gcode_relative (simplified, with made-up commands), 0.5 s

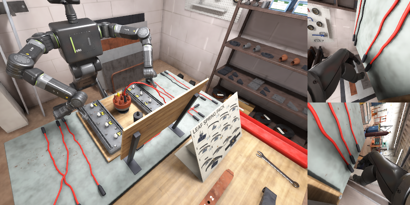R 390 -329 49, -64 -2 -77, 3 -100 0, 17, tips 15 25 124, 15 70 126, 6 44 75, -10 40 67, -21 39 60. L 396 363 47, -67 1 -74, -1 -100 0, 17, tips 15 -24 124, 15 -69 126, 7 -43 74, -10 -41 66, -21 -39 59. Base. Camera 1202 -326 764, -53 50 -68, 66 75 5

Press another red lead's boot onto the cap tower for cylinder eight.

T1 G91 G1 X0.0 Y0.0 Z0.0 A0.0 B0.0 C0.0 S17.3
T2 G91 G1 X1.3 Y-1.8 Z-11.1 A0.3 B-2.7 C-1.0 S15.6
T2 M100 (thumb) -0.1 -1.2 0.0
T2 M100 (index) 0.1 0.9 0.0
